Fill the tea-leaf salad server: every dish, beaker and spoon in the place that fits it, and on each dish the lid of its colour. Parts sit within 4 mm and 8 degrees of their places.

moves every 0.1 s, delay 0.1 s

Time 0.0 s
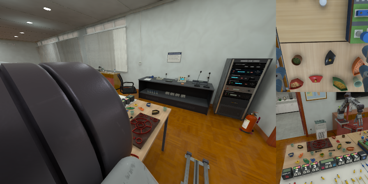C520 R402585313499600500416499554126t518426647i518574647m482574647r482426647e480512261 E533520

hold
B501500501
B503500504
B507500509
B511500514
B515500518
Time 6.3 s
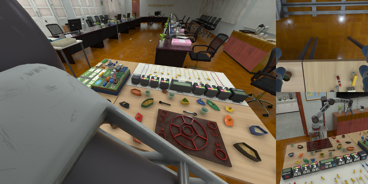C542 R380576283499600500404500526126t518426647i518574647m482574647r482426647e471504257 E515542

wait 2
R500496499e500496498
R500490498e499490496
R499486498e499486495
R500489501e499488497
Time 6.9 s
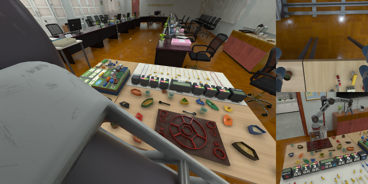C542 R381576284499600500404499526126t518426647i518574647m482574647r482426647e471503258 E515542

R501495503
hold
hold
hold
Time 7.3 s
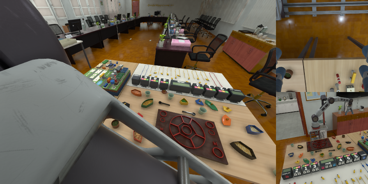C542 R381576286499600500404500526126t518426647i518574647m482574647r482426647e471504258 E515542

hold
R501502505500501500500t500502500i500498500m500498500r500502500
R504505512500502499500t500505500i500495500m500495500r500505500
R508510524500504499500t500509500i500492500m500492500r500508500
R512514535500506500500t500510500i500490500m500490500r500510500
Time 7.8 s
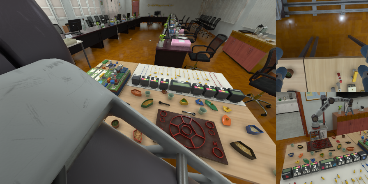C542 R383579291500600500404500529121t518431647i518569647m482569647r482431647e471504261 E515542

R517519547500508500500t500510500i500489500m500489500r500511500
R521522553500509500500t500507500i500489500m500489500r500511500
R528525554500510500500t500506500i500489500m500489500r500511500
R534526551501510500500t500505500i500489500m500489500r500511500
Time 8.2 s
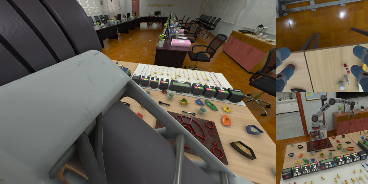C542 R390586310500600500408500540099t518441647i518557647m482557647r482443647e473506269 E515542

R542527544501510500500t500506500i500489500m500489500r500511500
R549527536500509500500t500507500i500489500m500489500r500511500
R555525528500509500500t500508500i500489500m500489500r500511500
R558526522500509500500t500508500i500496500m500496500r500504500
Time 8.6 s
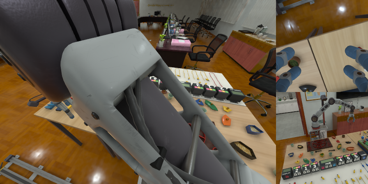C542 R410598328500600499415500553079t518449647i518544647m482544647r482456647e481503278 E515542

R560525517501509500500t500509500i500495500m500495500r500505500
R560527514501509500500t500509500
R558530512500509500500t500501500i500493499m500493499r500507499
R555535511500509499500t500514497i500475494m500475494r500525494
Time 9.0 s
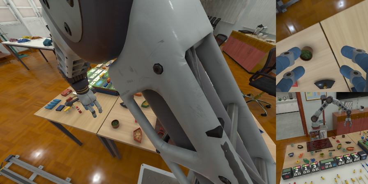C542 R438612336499600500424499565062t518460647i518537647m482537647r482463647e495495284 E515542

R546543509500507499500t500502500i500500499m500500499r500500499
R534550507500505500500t500502500i500506501m500506501r500494501
R519550504500503500500t500496501
R507544501
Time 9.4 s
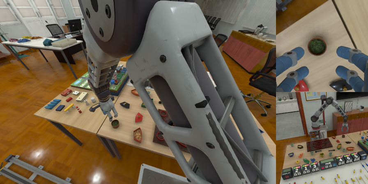C542 R453630339500600500430500571055t518463647i518534646m482534646r482466646e497497290 E515542

R501532500
R500519500
R500508500
hold
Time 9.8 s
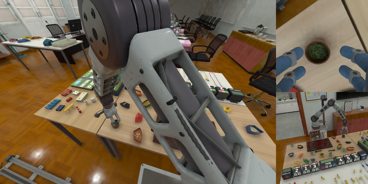C542 R454642339500600500430500571059t518463647i518537647m482537647r482463647e493505295 E515542

hold
hold
R504505497
R508512495
R506517496
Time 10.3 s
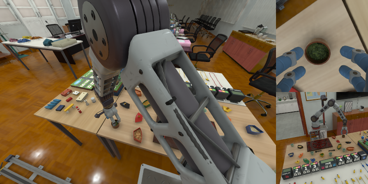C542 R455643338500600500430500571059t518463647i518537647m482537647r482463647e493506296 E515542

R502518498
R500517499
R500513500
R500509500
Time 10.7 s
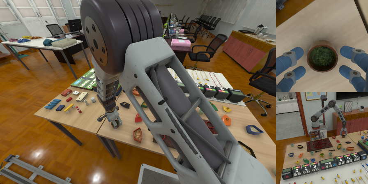C542 R456650337500600500430500571059t518463647i518537647m482537647r482463647e491509298 E515542

R500505500
R500502500
hold
hold
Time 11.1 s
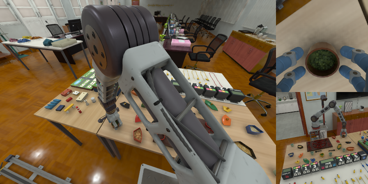C542 R456653337500600500430500571059t518463647i518537647m482537647r482463647e491511299 E515542

R500501501t500504500i500496500m500496500r500504500
R500502501t500507500i500493500m500493500r500507500
Rt500510500i500490500m500490500r500510500
Rt500503499i500496499m500496499r500504499
Rt500507499i500490498m500490498r500510498
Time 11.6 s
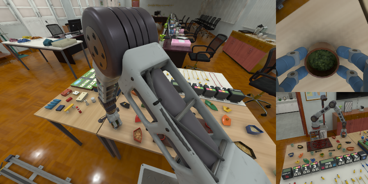C542 R456653338500600500430500571044t518470647i518530647m482530647r482470647e490511299 E515542

Rt500510497i500485496m500485496r500515496
Rt500512497i500483496m500483496r500517496
R501499500500501500500
R507493499500502500500
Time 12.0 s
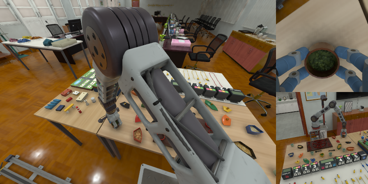C542 R456653338500600500430500571041t519472646i518529646m482528646r482472646e490511299 E515542

R516486498500504500500
R532477497500508500500
R546472497500511500500
R556477496500514500500
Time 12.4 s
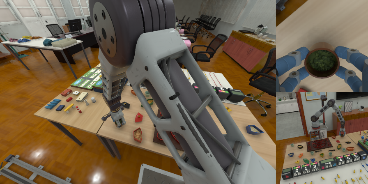C542 R466646336500600500437500577041t519472646i518528646m482528646r482472646e496505298 E515542

R561487495500515499500
R563494494500516499500
R563498494500516500500
R563500495499516500500
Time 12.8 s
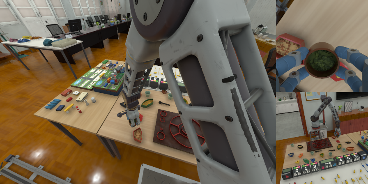C542 R493641334500600501456499590041t519472646i518528646m482528646r482472646e512495297 E515542

R563500495499516499500
R563499494500515499500
R563500494500515499500
R563500494500516499500
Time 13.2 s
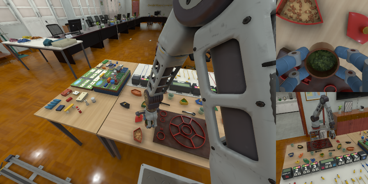C542 R520641332500600500478500598041t519472646i518528646m482528646r482472646e528491299 E515542

R563500495500516499500
R563500495500515500500
R563500495500515500500
R564499494500516499500
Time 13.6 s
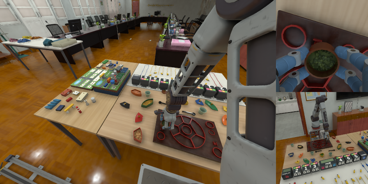C542 R551641329499600500504500600041t519472646i518528646m482528646r482472646e551489299 E515542

R563499495500516499500
R558500496500514499500
R551501496500512499500
R537502497500509499500
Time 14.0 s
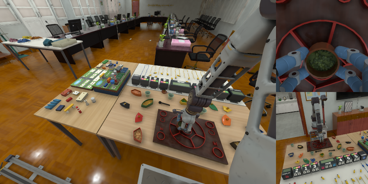C542 R574641327499600500524500597041t519472646i518528646m482528646r482472646e564489298 E515542

R523502499500506499500
R510502500
R503501500
hold
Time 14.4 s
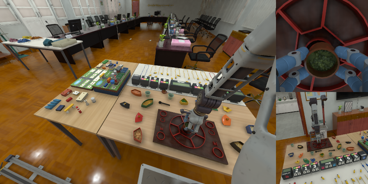C542 R583642326500600500531500595041t519472646i518528646m482528646r482472646e572490297 E515542

hold
R500500498
R499501496
R499503496
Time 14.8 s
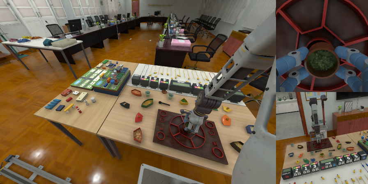C542 R583642325500600500531500595041t519472646i518528646m482528646r482472646e572490297 E515542

R499505497
R500508498
R500511499
R500512500
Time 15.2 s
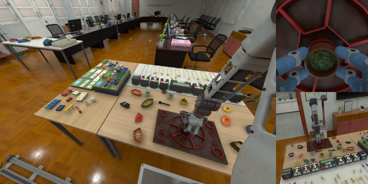C542 R582644324500600500531500595041t519472646i518528646m482528646r482472646e572491298 E515542

R500510500
hold
R500501500
R500500500
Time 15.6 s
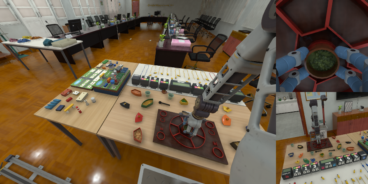C542 R582648324500600500531500595041t519472646i518528646m482528646r482472646e574494301 E515542

hold
Rt500508498i500488497m500489497r500512497
R500501500t500503499i500496499m500496499r500504499
Rt500499500i500501500m500501500r500499500
hold
Rt500499500i500501500m500501500r500499500
Rt500499500
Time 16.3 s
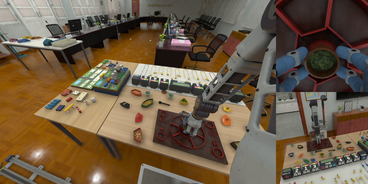C542 R582648324500600500531500595045t519470646i518530646m482530646r482470646e574494302 E515542

Rt500497500i500503500m500503500r500497500
R500495500t500493500i500507500m500507500r500493500
R500489500t500490500i500510500m500510500r500490500
R500483501t500493500
R501481504500502500500
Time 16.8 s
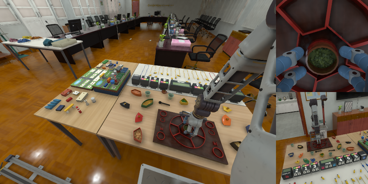C542 R582645324500600500531500595060t519462646i518538646m482537646r482462646e573493300 E515542

R504486511500505500500
R507494522500509500500
R511499536500515500500
R514500548500520500500
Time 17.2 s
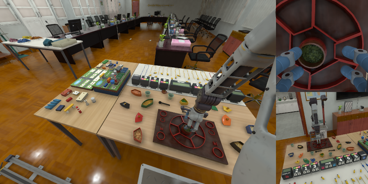C542 R585640331500600500540500591064t519460646i518541646m482540646r482459646e572490297 E515542

R516501555500523500500
R516501557500524500500
R517501557500524500500
R517500557500523500500
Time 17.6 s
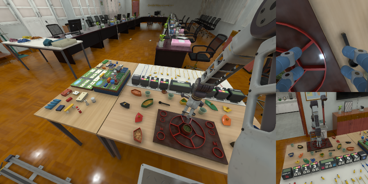C542 R591640355500600500569500572064t519460646i518541646m482540646r482459646e574497305 E515542

R516500557501523500500
R516501557501524499500
R515505552501522499500
R513509545501518500500
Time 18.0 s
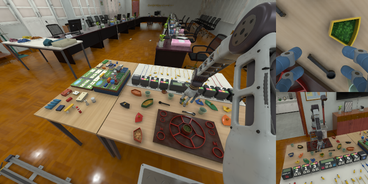C542 R599640379500600499590500544064t519460646i518541646m482541646r482459646e577509315 E515542

R510511532501513500500
R506510520501508500500
R502506509501504500500
hold
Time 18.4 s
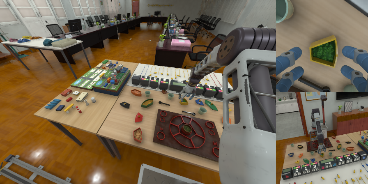C542 R602645392500600500596500527064t519460646i518541646m482541646r482459646e579522323 E515542

hold
R501506499
R502513499500501500500
R502517500
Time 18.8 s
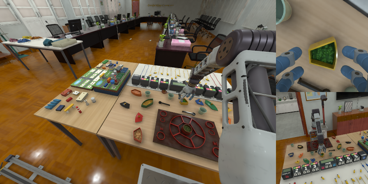C542 R603646391500600500596500527064t519460646i518541646m482541646r482459646e579522323 E515542

R501516500
R500511500
R500507499
R500503500
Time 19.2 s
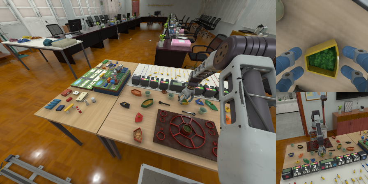C542 R603652391500600500596500526064t519460646i518541646m482541646r482459646e580527325 E515542

hold
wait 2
R500500500t500503500i500496500m500496500r500504500
R500501499t500505500i500493500m500493500r500507500
Ri500490500m500490500r500510500
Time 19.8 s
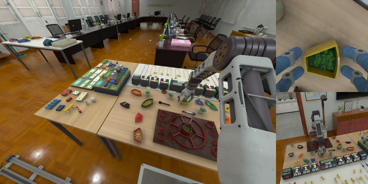C542 R603653391500600500596500526062t519461646i518539646m482539646r482461646e580527325 E515542

Rt500504500i500495500m500495500r500505500
Rt500504500i500495500m500495500r500505500
Rt500500501i500499500m500499500r500501500
Rt500504500i500493499m500493499r500507499
R500499500t500508498i500486497m500486497r500514497
R499494497500498500500t500512497i500482496m500482496r500519496
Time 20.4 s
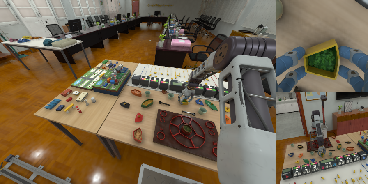C542 R603653391500600500596500526051t519466647i518533646m482533646r482466646e580527325 E515542

R498488491500495500500
R494478480500489500500
R491473467500482500500r500517496
R488476455500475500500
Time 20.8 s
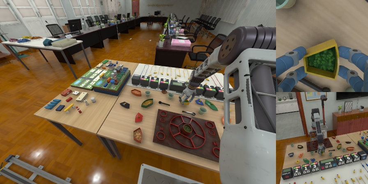C542 R601646385500600500593500538048t519468646i518532646m482532646r482467646e579521322 E515542

R486486446499470500500t499509498m500483496
R484493442499468500500
R484498442500468500500
R486500447500471500500
